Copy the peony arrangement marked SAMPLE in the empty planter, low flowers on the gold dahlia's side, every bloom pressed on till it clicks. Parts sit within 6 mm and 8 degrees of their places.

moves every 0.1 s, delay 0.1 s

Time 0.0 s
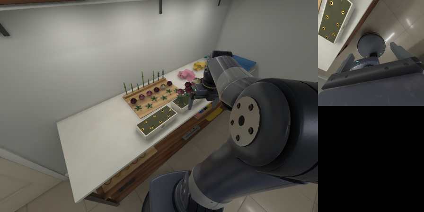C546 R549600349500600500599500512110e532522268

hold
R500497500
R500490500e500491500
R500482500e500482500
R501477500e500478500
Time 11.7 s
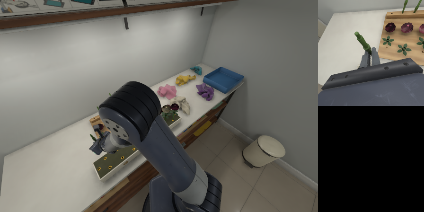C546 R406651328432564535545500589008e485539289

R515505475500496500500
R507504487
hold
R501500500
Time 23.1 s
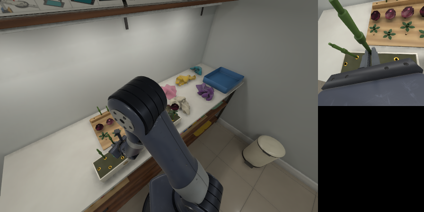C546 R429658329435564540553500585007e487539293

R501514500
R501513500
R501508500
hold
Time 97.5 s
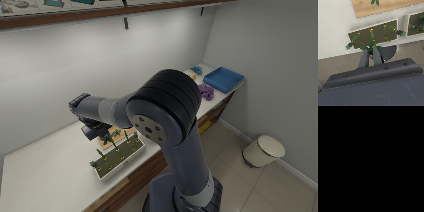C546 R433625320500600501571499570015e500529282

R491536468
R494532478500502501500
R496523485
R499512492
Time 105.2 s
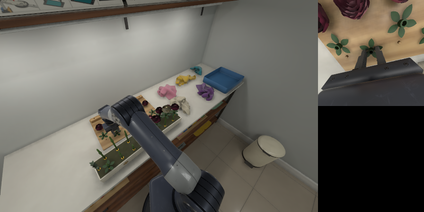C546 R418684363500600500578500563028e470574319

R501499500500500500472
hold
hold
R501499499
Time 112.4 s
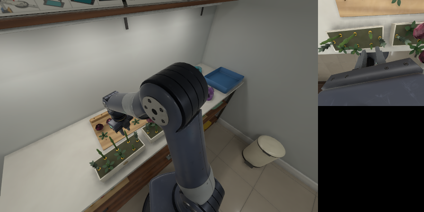C546 R450636336500600500560500580028e504530291

R521505548500485499500
R520508547500484500500
R521509549501483500500
R520510548501483500500
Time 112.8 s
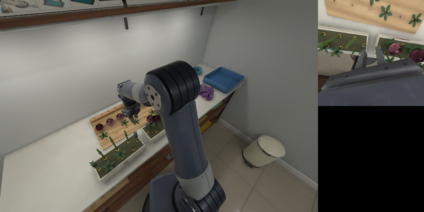C546 R459637358500600499540501592028e504535303

R520512547501483500500
R520516546501483500500
R519520545501483500500
R518525543500483500500
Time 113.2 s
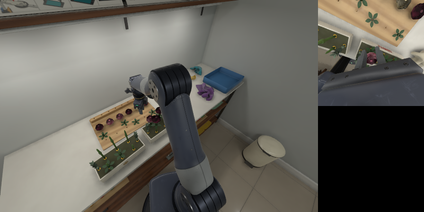C546 R468643381500600500512500599028e504543317

R517528539500484500500
R516533537501485500500
R515536534501486500500
R514537532501486500500
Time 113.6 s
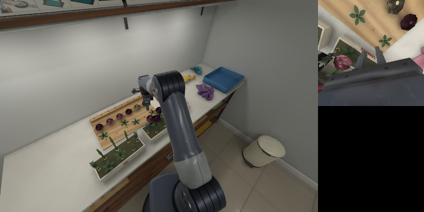C546 R475654398500600499490501599028e505556331

R513536530501487500500
R510529524501489500500
R508521517501492500500
R504511509
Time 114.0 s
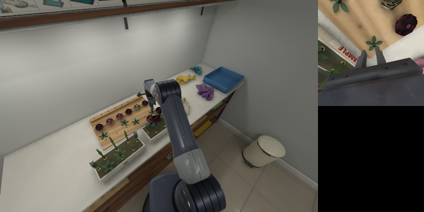C546 R481672413500600499468501595028e506572342

R501503502500499501500
hold
hold
hold
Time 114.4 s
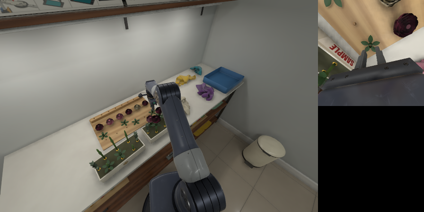C546 R482675415500600500465500594028e506576344

hold
hold
R500499498
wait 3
R501510499
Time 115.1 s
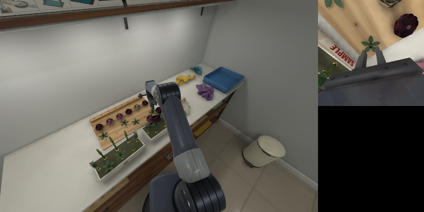C546 R482675415500600500465500594028e506576344

R501521499
R501523499
R501517500501500500500
R501509499
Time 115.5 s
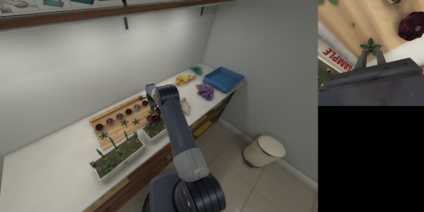C546 R482682415500600499465500594028e506580346

hold
R500499499
R500499499500500500472
hold
hold
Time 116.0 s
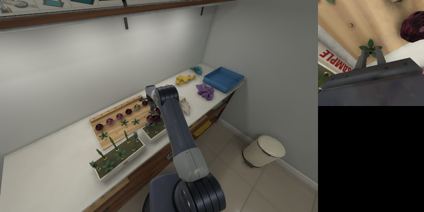C546 R482684415500600500465500594027e505581346

hold
hold
hold
R501498499
R501489499
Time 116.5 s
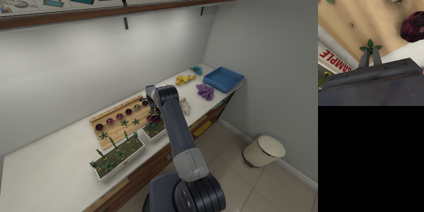C546 R482684415500600500465500594014e505581346

R501479499
R500473495500502500500
R498471488500505500500
R495464481500508500500
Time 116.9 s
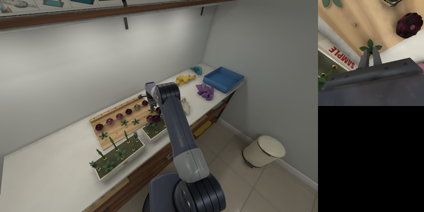C546 R482676413500600500467500594014e506576344

R494458476500511500500
R493455474499512500500
R493456473499512500500
R492458470500513500500
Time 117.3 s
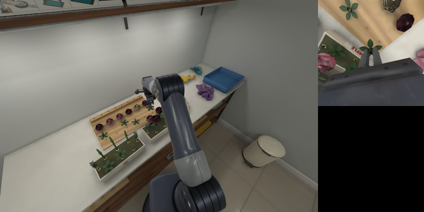C546 R479658403500600500483500598014e506560335

R491462465500515500500
R490469461499517500500
R489476459499517500500
R488483458500517500500
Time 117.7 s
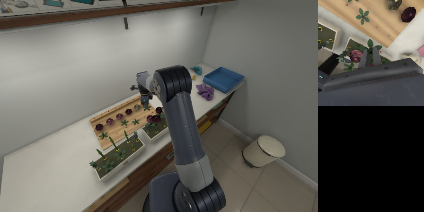C546 R474642388500600500507500600014e507546321

R488490457500518500500
R488496455499518500500
R488499455499518500500
R487501454500518500500
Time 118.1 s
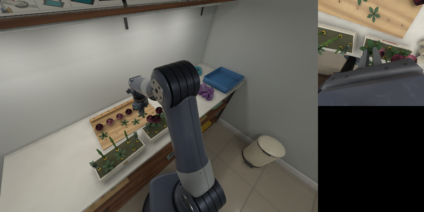C546 R468639369500600500533500594014e507537308

R487502453500518501500
R487502452500517501500
R487503451500517500500
R487504451499517500500
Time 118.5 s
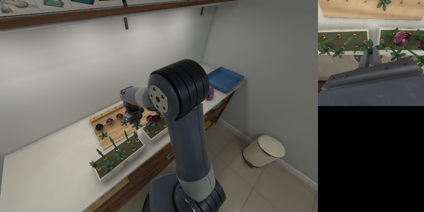C546 R462640348500600501557499582014e506531297

R488505454499516500500
R490505463500512501500
R493505473500508501500
R497503486499504500500
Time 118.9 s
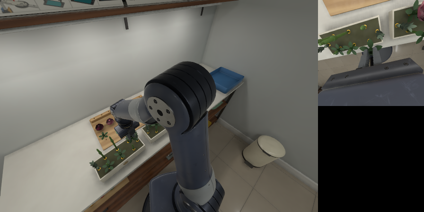C546 R457643330500600501573499568014e506528288

hold
hold
hold
hold
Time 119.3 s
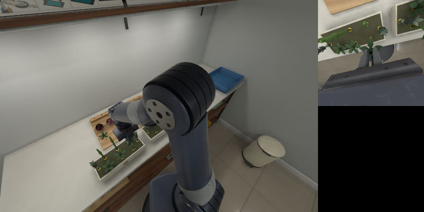C546 R456643328500600500574500567014e506528287

hold
R501500500
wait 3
R502513501
R502526502
R501528501
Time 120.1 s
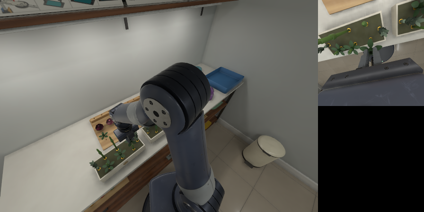C546 R457647328501600500574500567014e504529289

R501523500
R501516499
R501511500
R501509500
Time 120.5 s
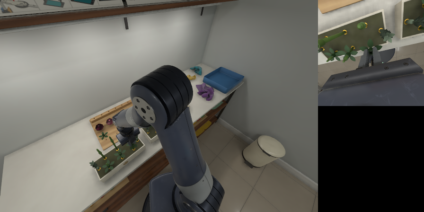C546 R457656328501600500574500567014e499533293

R501509500
hold
R501501499
hold
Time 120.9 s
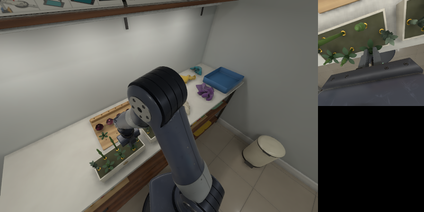C546 R457660329500600500574500567014e497534295

hold
R501507500
R501514500
R501515500
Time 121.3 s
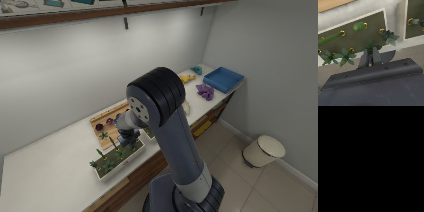C546 R457662328501600500574500567014e496535296

R501513500
R501508500
R501502499500500501514
hold
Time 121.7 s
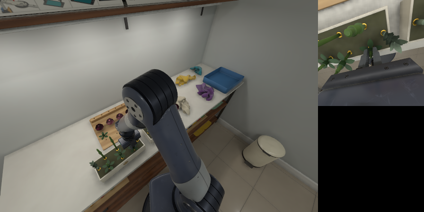C546 R457667329501600500574500567014e493538298

R501500500
hold
R501497500
R501486500
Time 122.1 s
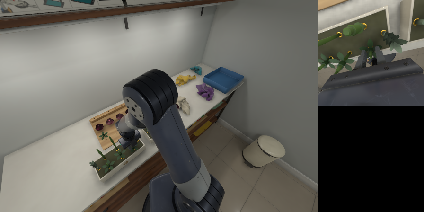C546 R456667329500600500575500567028e493538299

R501474500
R501469501
R499468503500501500500
R496462509500503500500
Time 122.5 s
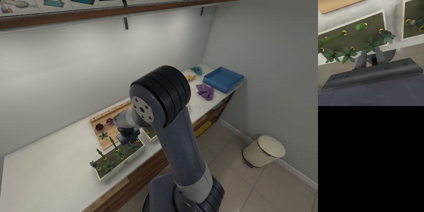C546 R456656329500600500575500567028e498533294

R493458516500504499500
R488461526500505499500
R484470535500507500500
R481488541500508500500
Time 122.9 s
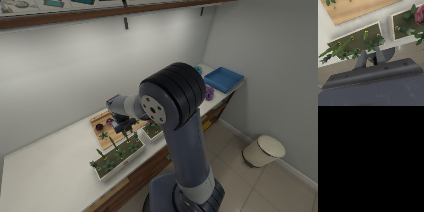C546 R453640336500600500578500562028e503530291

R478505545500509500500
R479520543500508500500
R481528540501507500500
R483533537501506501500
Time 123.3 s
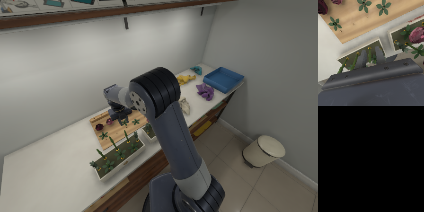C546 R443643356501600499586500551028e495538303

R483536535501506501500
R483538535501506500500
R484538533501505500500
R484538533500505501500
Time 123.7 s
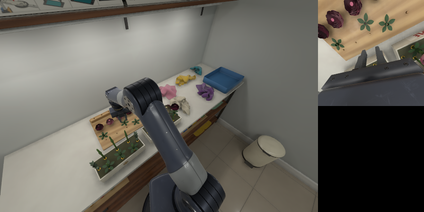C546 R435659372501600500590499543028e485554317

R485535531500505501500
R488529525501504501500
R492521518501503501500
R496510509
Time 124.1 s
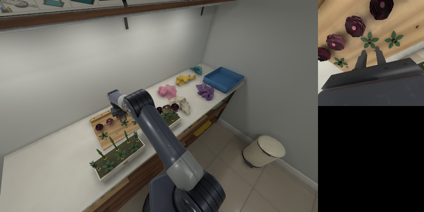C546 R429673384500600499593500537028e479573327

R499503502
R500499499501500500500
hold
hold
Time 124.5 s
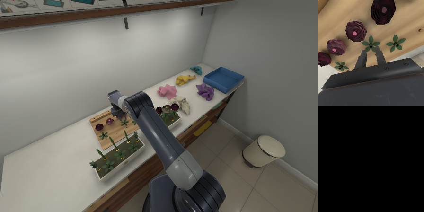C546 R428675386500600500593500536028e478577329

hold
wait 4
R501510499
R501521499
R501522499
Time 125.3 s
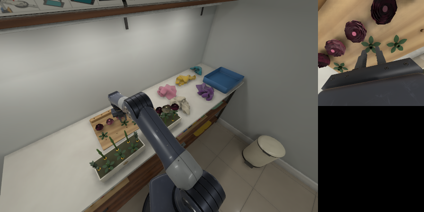C546 R428678386500600500593500536028e477578329

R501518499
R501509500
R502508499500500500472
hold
